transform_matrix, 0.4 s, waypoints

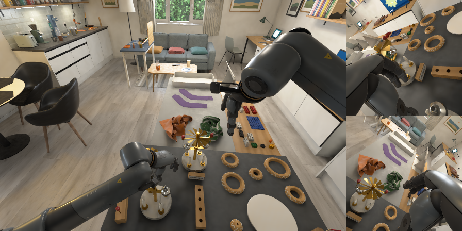R 537 -91 485, 0 0 -100, 100 0 0, 96, tips 17 -13 122, 29 106 123, 6 107 125, -18 107 121. L 478 102 217, 3 -1 -100, -79 62 -3, 53, tips 16 -11 124, 27 -81 125, 6 -81 125, -13 -41 62. Base. Camera 134 15 791, 78 14 -62, 17 -98 0
right matrix: 0.000 1.000 0.000 0.537 1.000 0.000 0.000 -0.091 0.000 0.000 -1.000 0.485; gripper: 0.096; thumb: 0.017 -0.013 0.122; index: 0.029 0.106 0.123; middle: 0.006 0.107 0.125; ring: -0.018 0.107 0.121
left matrix: -0.617 -0.786 0.033 0.478 -0.787 0.617 -0.013 0.102 -0.010 -0.034 -0.999 0.217; gripper: 0.053; thumb: 0.016 -0.011 0.124; index: 0.027 -0.081 0.125; middle: 0.006 -0.081 0.125; ring: -0.013 -0.041 0.062
base: 0.000 0.000 0.000

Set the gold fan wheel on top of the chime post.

right matrix: 0.000 1.000 -0.001 0.538 1.000 0.000 0.000 -0.091 0.000 -0.001 -1.000 0.484
left matrix: -0.468 -0.883 0.026 0.621 -0.884 0.468 -0.007 0.163 -0.006 -0.026 -1.000 0.160; gripper: 0.054; index: 0.026 -0.081 0.125; middle: 0.006 -0.082 0.125; ring: -0.013 -0.041 0.066
